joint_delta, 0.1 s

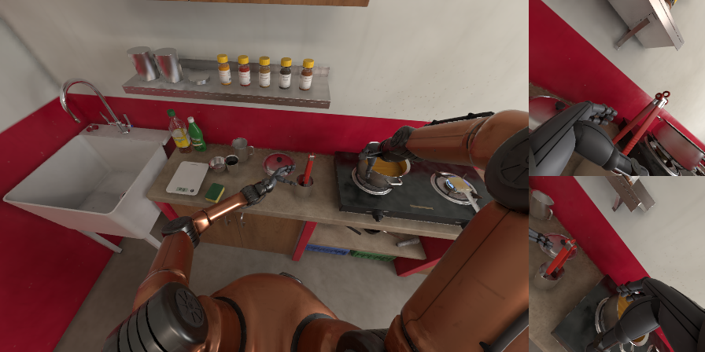R joints -10 25 -24 104 0 12 -16, 549 -269 1127, 0 0 -100, 100 0 0, 81, tips 13 -10 103, 18 89 104, 3 90 105, -11 90 102. L joints 47 113 69 75 32 14 -67, 610 -43 957, 10 -100 1, -100 -10 1, 81, tips 12 11 103, 18 -89 104, 4 -90 105, -10 -90 102. Torso joints 232. Camera 56 11 1616, 62 9 -78, 14 -99 0

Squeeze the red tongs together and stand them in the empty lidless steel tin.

L556494498586494463489499t500500501i500500500m500500500r500500500
